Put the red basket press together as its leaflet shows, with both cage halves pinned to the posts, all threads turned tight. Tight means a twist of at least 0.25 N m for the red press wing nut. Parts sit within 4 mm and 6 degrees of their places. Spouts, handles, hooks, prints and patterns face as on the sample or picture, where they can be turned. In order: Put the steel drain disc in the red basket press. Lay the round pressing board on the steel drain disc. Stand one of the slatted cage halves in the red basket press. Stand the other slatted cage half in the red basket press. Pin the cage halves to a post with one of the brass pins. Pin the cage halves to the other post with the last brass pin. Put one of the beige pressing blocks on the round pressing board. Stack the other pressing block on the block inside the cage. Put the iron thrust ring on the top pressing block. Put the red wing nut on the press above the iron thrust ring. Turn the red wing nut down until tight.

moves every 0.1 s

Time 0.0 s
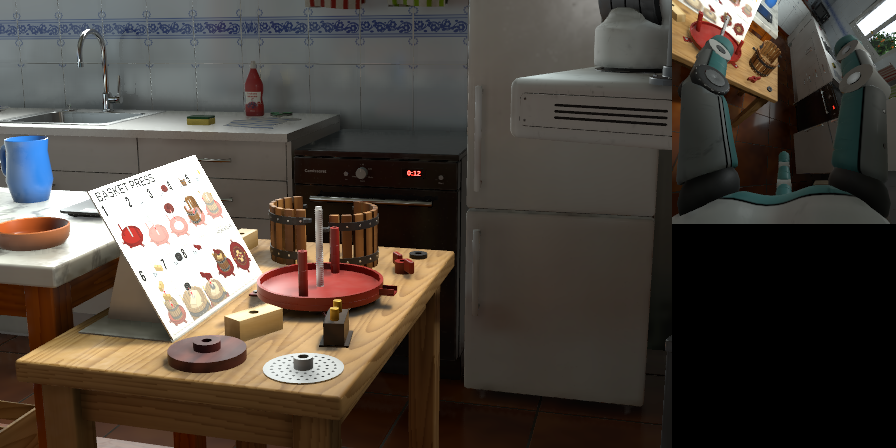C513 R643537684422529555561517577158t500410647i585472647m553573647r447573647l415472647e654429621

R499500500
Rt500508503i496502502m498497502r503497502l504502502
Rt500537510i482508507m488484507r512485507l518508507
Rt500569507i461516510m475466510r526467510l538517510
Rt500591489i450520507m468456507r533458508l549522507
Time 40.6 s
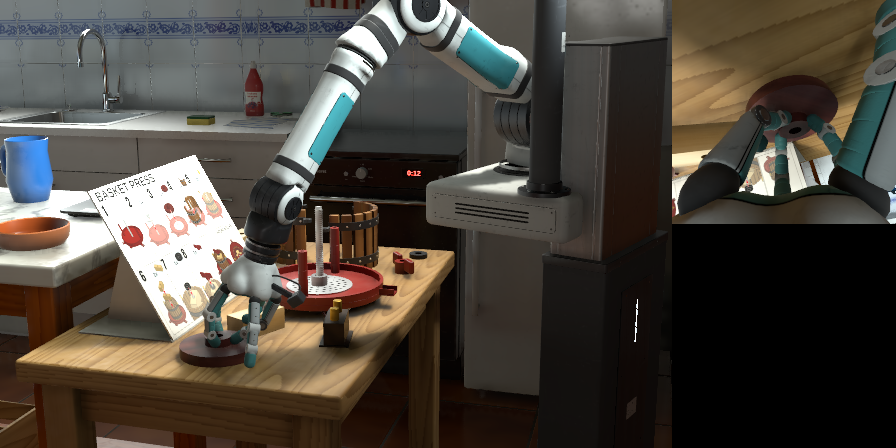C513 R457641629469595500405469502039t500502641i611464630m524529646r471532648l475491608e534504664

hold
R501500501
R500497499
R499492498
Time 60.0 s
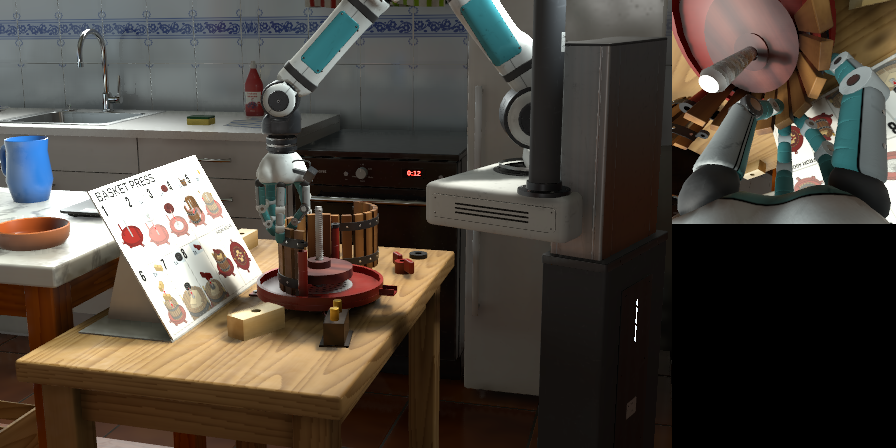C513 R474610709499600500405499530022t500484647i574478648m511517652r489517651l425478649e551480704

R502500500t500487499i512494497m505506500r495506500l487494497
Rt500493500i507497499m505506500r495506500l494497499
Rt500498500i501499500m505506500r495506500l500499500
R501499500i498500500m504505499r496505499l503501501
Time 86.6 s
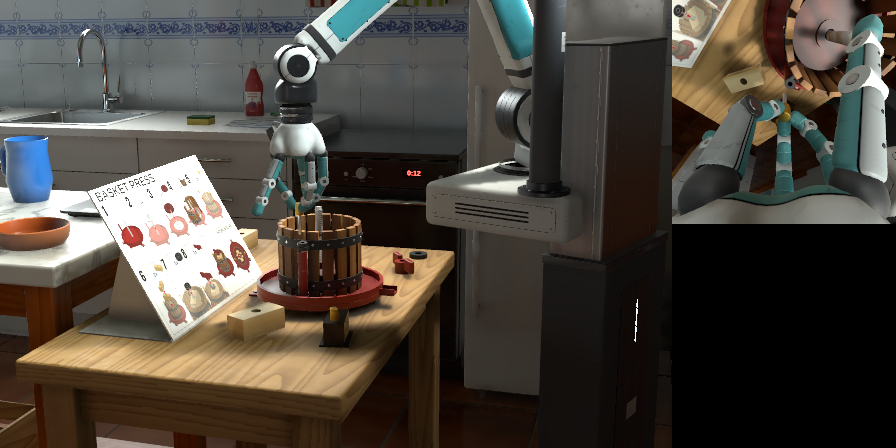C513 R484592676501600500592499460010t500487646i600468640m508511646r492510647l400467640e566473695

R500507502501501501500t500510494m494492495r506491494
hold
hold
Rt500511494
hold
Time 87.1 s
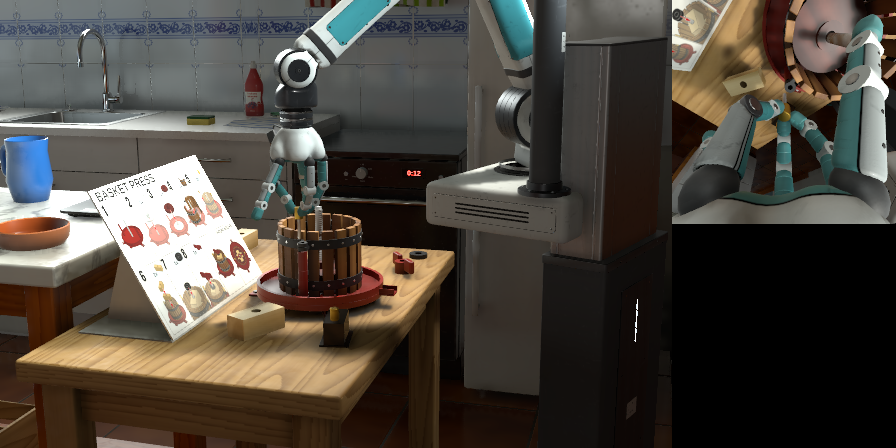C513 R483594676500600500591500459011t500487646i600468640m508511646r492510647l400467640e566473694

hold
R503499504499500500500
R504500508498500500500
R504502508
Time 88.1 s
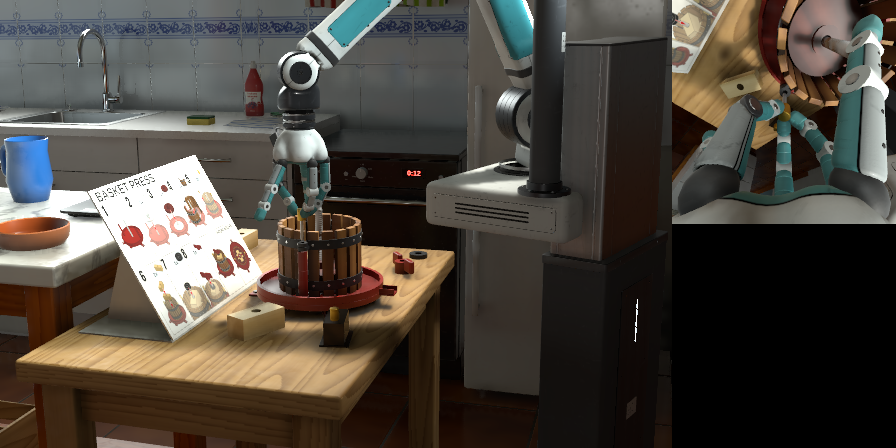C513 R485595679500600499591500459011t500487646i600468640m508511646r492510647l400467640e566473695

R501501500
R501503501
R501504501
R501504500
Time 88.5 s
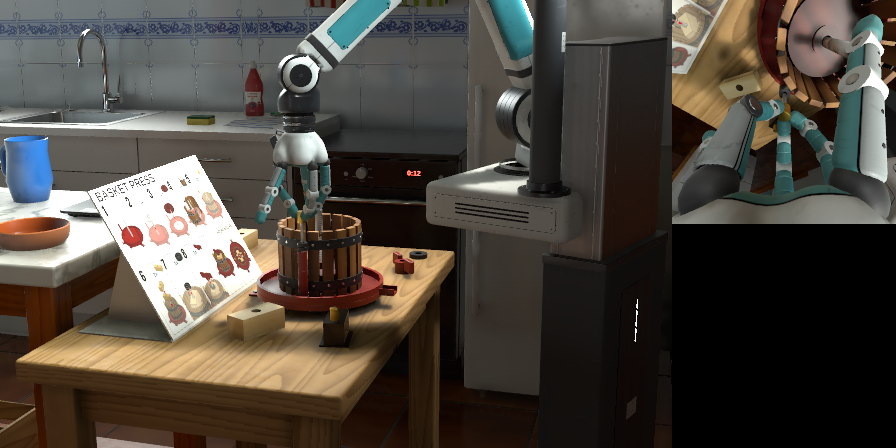C513 R485597679500600499591499459011t500487646i600468640m508511646r492510647l400467640e565473695

R501503500
R501503500
R502503501
R502504501
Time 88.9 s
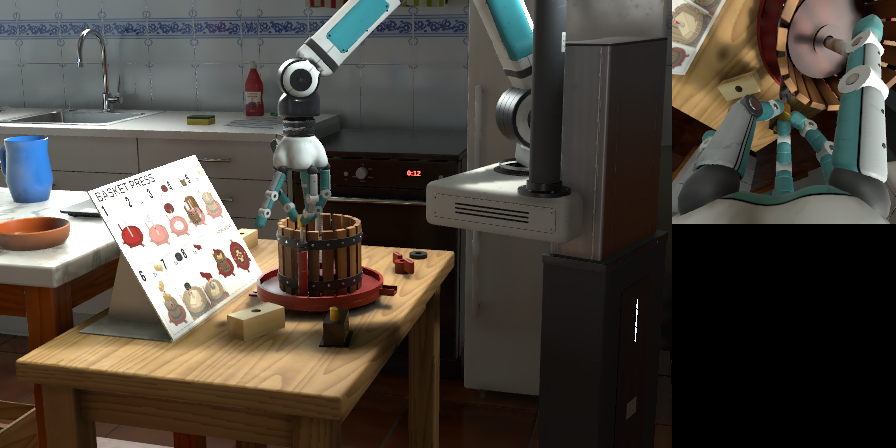C513 R485599679500600499591500459011t500487646i600468640m508511646r492510647l400467640e564473695

R501504501
R501504500
R501504500
R501505500
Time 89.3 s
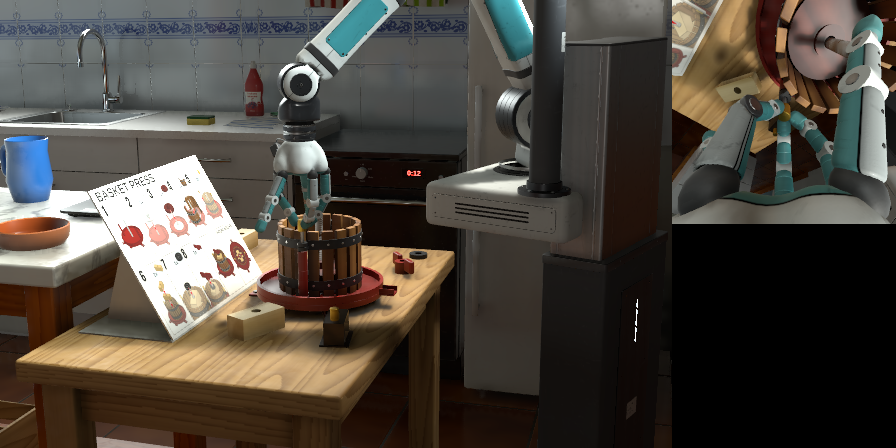C513 R485601679500600499591500459011t500487646i600468640m508511646r492510647l400467640e563474695

R501505501
R501504501
R501504501
R501505500
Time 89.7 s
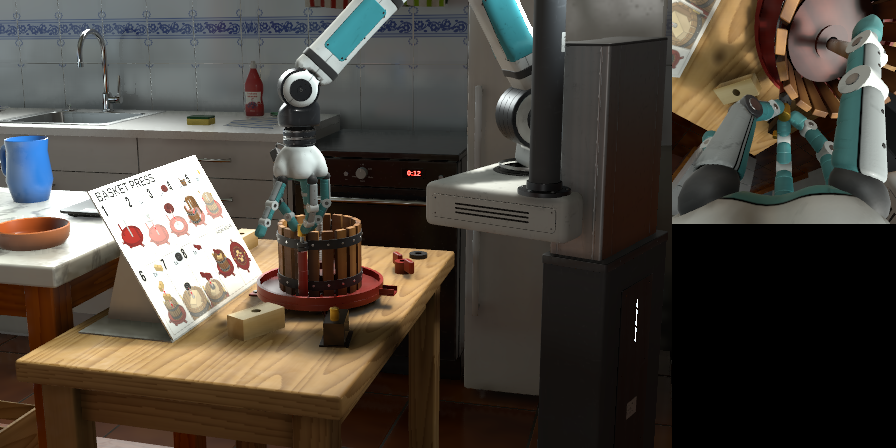C513 R484603679500600499591500459011t500487646i600468640m508511646r492510647l400467640e561475695

R501505500
R501504500
R502503500
hold
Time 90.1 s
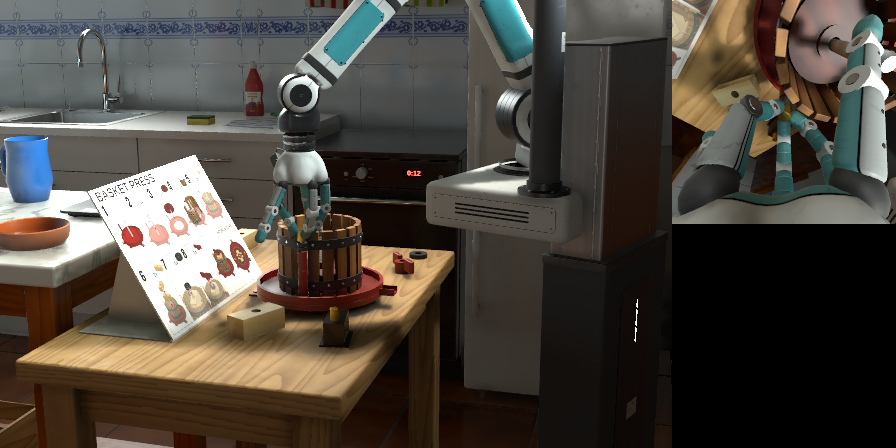C513 R485606679500600499591500459011t500487646i600468640m508511646r492510647l400467640e560475694

R501500501
hold
hold
hold
Rt500506497m497496497r503495497
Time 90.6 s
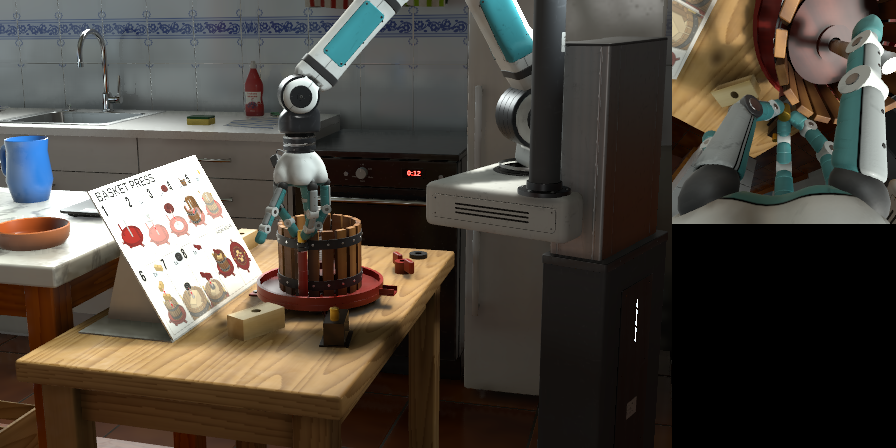C513 R484606679500600499591500459011t500487646i600468640m508511646r492510647l400467640e560475694

Rt500499500m500499500r500499500
R501499500m500501500r500501500
Rm500501500r500501500
Rt500500499m501501499r500501499
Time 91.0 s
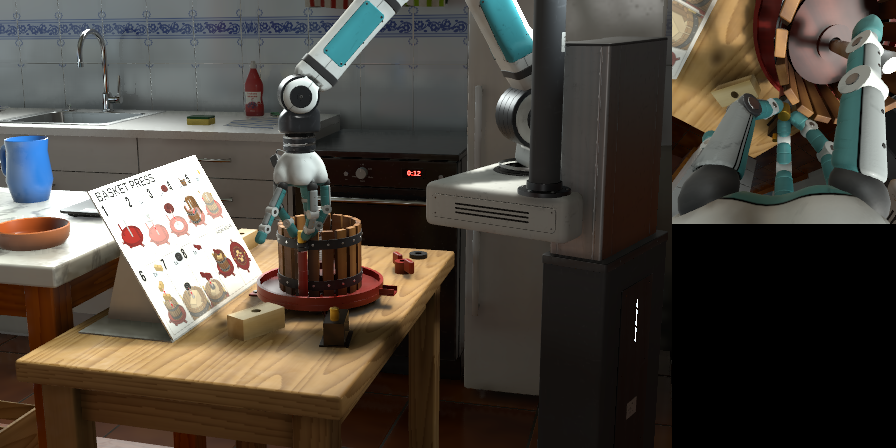C513 R484606679500600499591500459014t500485647i600468640m509513647r491512647l400467640e560475694

Rt500499499m501501499r499501499
Rt500496500m503503500r497503500
Rt500496500m502503500
Ri504499497r498503500l496499497
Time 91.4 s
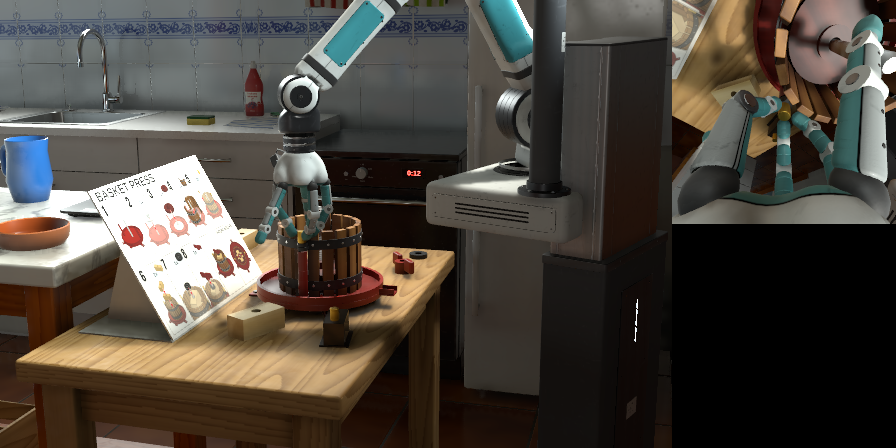C513 R484606679500600499591500459021t500481646i600467640m511515646r489514647l400467640e560475694

Rt500499500i508497493l493498495
R501499500l490497492
Ri506498495m500500501l493498494
R501499499i506498496l494498495
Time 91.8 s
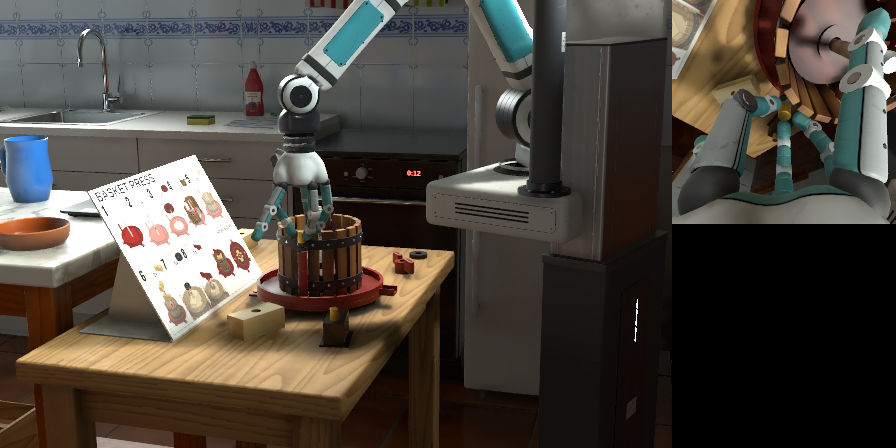C513 R484606679500600499591500459023t500481646i603466637m511516647r488515647l392465633e560475694

Ri511497491l495498496
Ri508498493
Ri506498495
Rl499500499
hold
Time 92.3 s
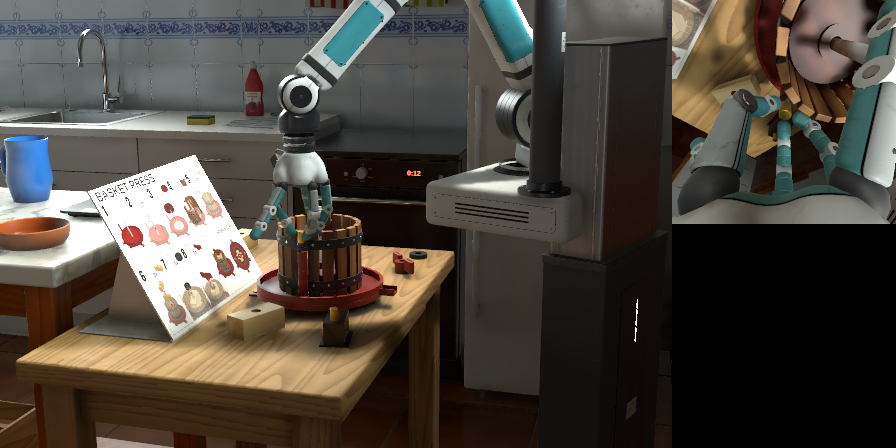C513 R484606679500600499591500459023t500481646i613463629m511516647r488516647l389464631e560475694

hold
R501490500t500497500m502503500r498503500l498499498
R501480499t500494500m504504500r497505500
R502471497499504500500t500495500
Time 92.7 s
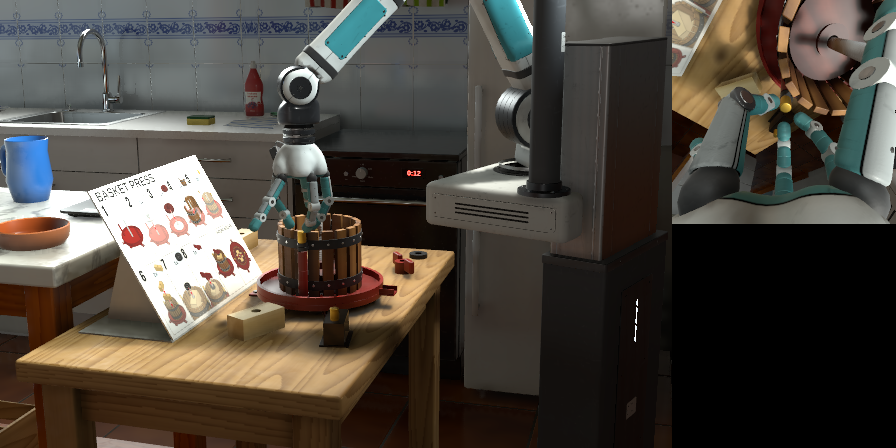C513 R484601679500600499591500459030t500477646i611464630m513518647r487518646l388463630e562474695

R504469493499509500500m502503500l499500499
R506484487500518500500r499501500
R508503481501526499500
R509514478500530499500l498500498
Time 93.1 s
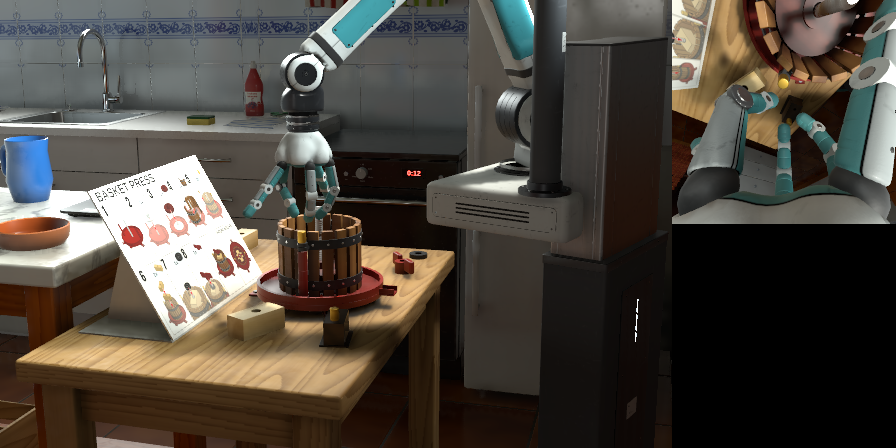C513 R486596674500600499578499438034t500475646i611464630m514520647r485520647l389464631e566473694

R509516478500530500500l498499498
R510516479500531500500
R510515479500531500500
R509515479500531499500
